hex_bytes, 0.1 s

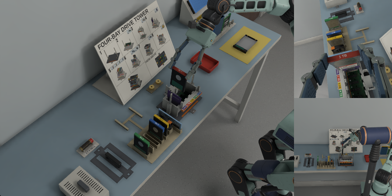R 174 967 967, -46 70 -54, -76 0 65, 69. Base. Camera 1212, 3 76 64, 100 -4 0

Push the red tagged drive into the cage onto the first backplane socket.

75280A86980080080091C800800800
